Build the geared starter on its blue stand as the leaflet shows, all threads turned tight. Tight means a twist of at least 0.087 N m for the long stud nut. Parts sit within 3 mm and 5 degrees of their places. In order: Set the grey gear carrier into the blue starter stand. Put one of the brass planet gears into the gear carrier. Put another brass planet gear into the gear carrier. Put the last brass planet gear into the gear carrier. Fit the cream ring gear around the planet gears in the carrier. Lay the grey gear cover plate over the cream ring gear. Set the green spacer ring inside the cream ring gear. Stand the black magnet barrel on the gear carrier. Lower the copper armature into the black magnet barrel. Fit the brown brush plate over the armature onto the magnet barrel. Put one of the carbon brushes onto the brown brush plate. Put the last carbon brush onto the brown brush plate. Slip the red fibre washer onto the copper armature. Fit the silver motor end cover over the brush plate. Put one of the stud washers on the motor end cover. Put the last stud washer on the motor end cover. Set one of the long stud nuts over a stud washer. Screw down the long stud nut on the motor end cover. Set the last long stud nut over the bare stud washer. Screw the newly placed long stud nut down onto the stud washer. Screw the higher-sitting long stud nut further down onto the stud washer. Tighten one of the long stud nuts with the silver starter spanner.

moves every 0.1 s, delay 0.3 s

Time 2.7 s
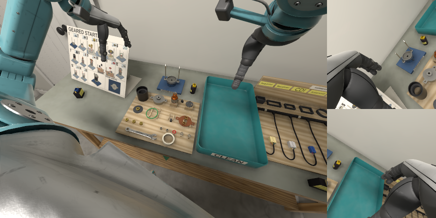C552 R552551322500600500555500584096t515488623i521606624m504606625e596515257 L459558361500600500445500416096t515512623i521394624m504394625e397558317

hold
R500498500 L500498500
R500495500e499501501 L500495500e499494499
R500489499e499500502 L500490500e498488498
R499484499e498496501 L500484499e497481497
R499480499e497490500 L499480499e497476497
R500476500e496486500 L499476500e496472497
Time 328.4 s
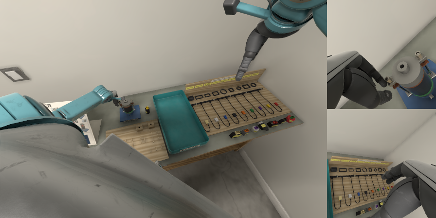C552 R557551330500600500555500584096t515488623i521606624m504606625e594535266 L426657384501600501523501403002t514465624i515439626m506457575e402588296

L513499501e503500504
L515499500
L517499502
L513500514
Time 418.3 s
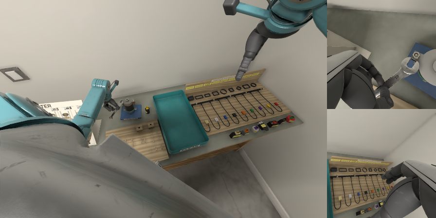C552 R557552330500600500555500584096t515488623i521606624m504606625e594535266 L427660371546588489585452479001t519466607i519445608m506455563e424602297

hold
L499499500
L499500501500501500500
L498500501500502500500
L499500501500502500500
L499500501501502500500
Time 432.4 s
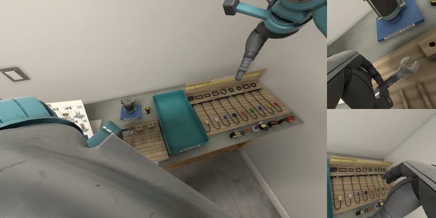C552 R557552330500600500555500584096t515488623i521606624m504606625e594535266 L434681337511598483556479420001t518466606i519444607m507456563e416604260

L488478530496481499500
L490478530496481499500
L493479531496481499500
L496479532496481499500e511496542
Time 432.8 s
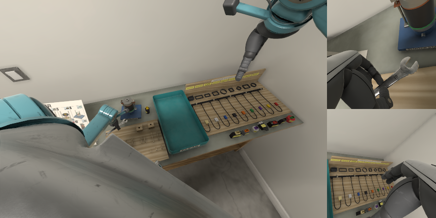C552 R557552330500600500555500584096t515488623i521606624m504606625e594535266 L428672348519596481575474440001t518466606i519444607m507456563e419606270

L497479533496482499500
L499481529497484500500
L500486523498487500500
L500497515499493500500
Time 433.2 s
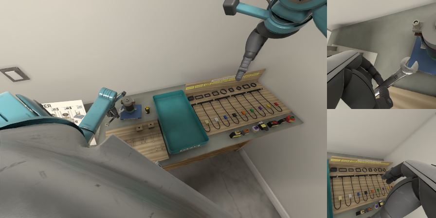C552 R557552330500600500555500584096t515488623i521606624m504606625e594535266 L426663362526595482588469464001t518466606i519444607m507456563e424606286

L500506508
L500507503
hold
L500500500
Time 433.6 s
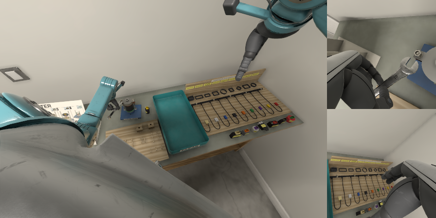C552 R557552330500600500555500584096t515488623i521606624m504606625e593535266 L426659370529594483592468479001t518466606i519444607m507456563e428603299

Li501505498m500499500
hold
L500500500500500499500
L499500500500501498500
L499500501500501497500
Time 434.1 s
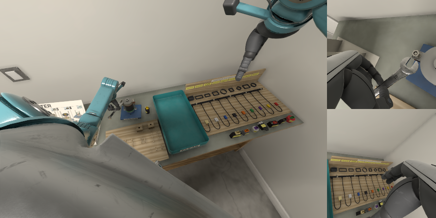C552 R557552330500600500555500584096t515488623i521606624m504606625e594535266 L426661371529594483592468479001t518466606i519444607m507455563e429603300

L499500501500501497500
L499500501500501497500
L498500500500501497500
L499500501500501497500
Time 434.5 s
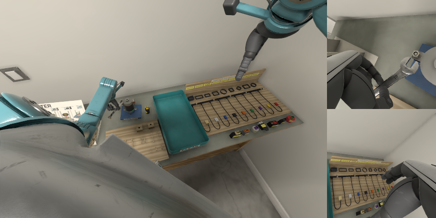C552 R557552330500600500555500584096t515488623i521606624m504606625e594535266 L426661371531593483591465478001t518466606i519444607m507455563e428603300

L499500502500501498500
hold
L500500501
hold
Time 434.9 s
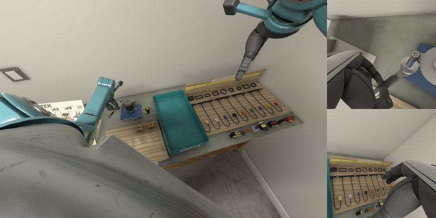C552 R557552330500600500555500584096t515488623i521606624m504606625e594535266 L425661371535592483589462476001t518466606i519444607m507455563e428602300

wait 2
L500500501
L501500501t501492495i501504499
L501500502
L500500502501499500500
hold
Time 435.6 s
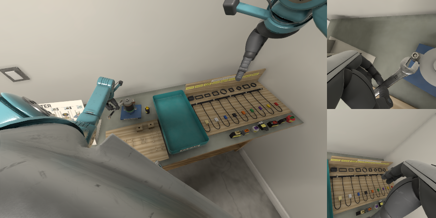C552 R557552330500600500555500584096t515488623i521606624m504606625e594535266 L425661372535592482589461476001t518466606i519444607m507455563e428602300

L500499501500500500500
hold
L500500502
L500500503
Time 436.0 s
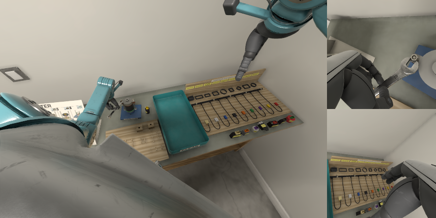C552 R557552330500600500555500584096t515488623i521606624m504606625e594535266 L425661372535592484589462476001t518466606i519443608m507455563e428602301

L500500504
L500500505
L500500506
L500500505
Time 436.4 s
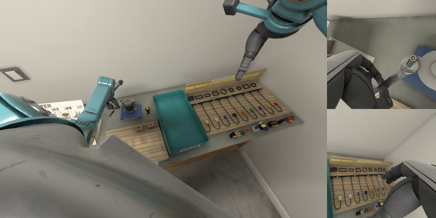C552 R557552330500600500555500584096t515488623i521606624m504606625e594535266 L425661373535592483589461476001t518466606i519443608m507455563e428602302

L500500503500501500500
hold
L500500501500501500500
L500500501500501500500
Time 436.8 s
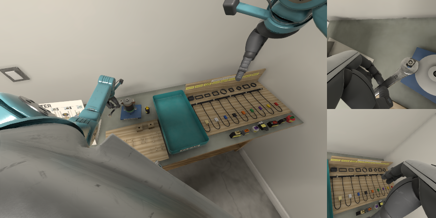C552 R557552330500600500555500584096t515488623i521606624m504606625e594535266 L425661375535592483589461476001t518466606i519443608m507455563e429601304

L499500501500501500500
L499500501500501500500
L499500501500502500500
hold
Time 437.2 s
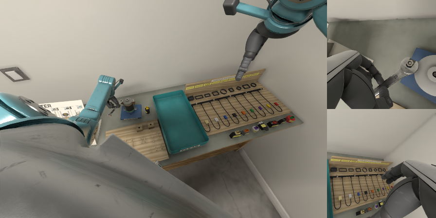C552 R557552330500600500555500584096t515488623i521606624m504606625e594535266 L425661375535592482589462475001t518466606i519443608m507455563e429600304

L500500500500501500500
L500500500500501500500
hold
L499500501500501500500
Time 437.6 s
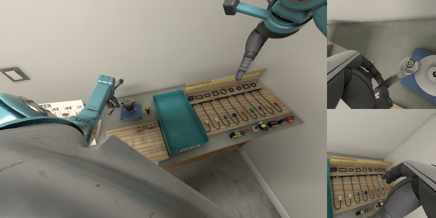C552 R557552330500600500555500584096t515488623i521606624m504606625e594535266 L425661376534592482588462473001t518466606i519443608m507455563e428600304

L499500501500502500500
hold
L499500501500501500500
hold
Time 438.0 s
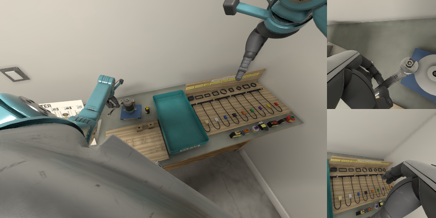C552 R557552330500600500555500584096t515488623i521606624m504606625e594535266 L425661376534592481588462472001t518466606i519443608m507455563e428600304

hold
hold
L500500501500501500500
hold
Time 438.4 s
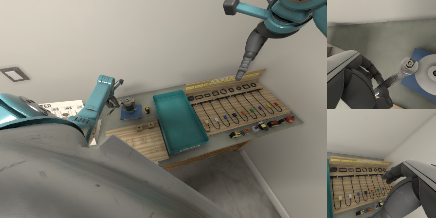C552 R557552330500600500555500584096t515488623i521606624m504606625e594535266 L424661376534592481588462470001t518466606i519443608m507455563e428600304

L499500501500502499500
hold
L499500501500501500500
L499500501500501500500
L499499501500502500500
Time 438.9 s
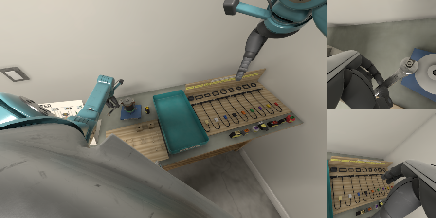C552 R557552330500600500555500584096t515488623i521606624m504606625e594535266 L424661376534592480587461469001t518466606i519443608m507455563e427600304

hold
L499500501500502500500
hold
hold
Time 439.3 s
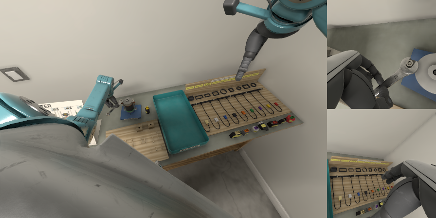C552 R557552330500600500555500584096t515488623i521606624m504606625e594535266 L424661376534592480586461467001t518466606i519443608m507455563e427600304

L500500501
hold
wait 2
L500500501500501500500
hold
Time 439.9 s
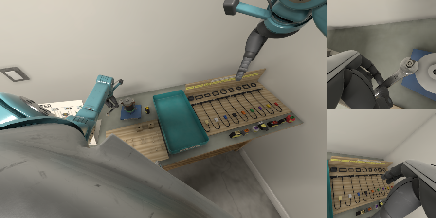C552 R557552330500600500555500584096t515488623i521606624m504606625e594535266 L424661376533592479586461466001t518466606i519443608m507455563e427600304

L499500501500501500500
L499500501500501500500t502492495
hold
L500500501500501500500
hold
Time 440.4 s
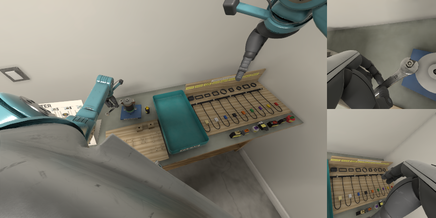C552 R557552330500600500555500584096t515488623i521606624m504606625e594535266 L423661376533592479585461465001t518466606i519443608m507455563e427600304

L499500502500501500500
L499500502500502500500
hold
hold
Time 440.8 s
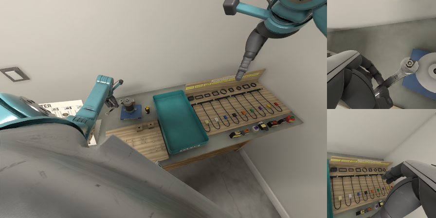C552 R557552330500600500555500584096t515488623i521606624m504606625e594535266 L423661376533592479585462464001t518466606i519443608m507455563e426600304

L500499501500501500500
hold
L499500502500501500500
hold
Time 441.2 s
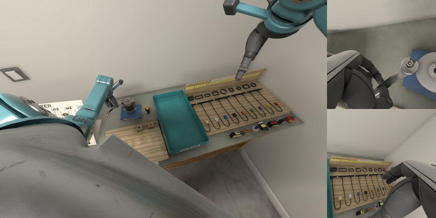C552 R557552330500600500555500584096t515488623i521606624m504606625e594535266 L423661376532592478584462462001t518466606i519443608m507455563e426599304

L500500502500501500500
hold
L499500501500501500500
hold
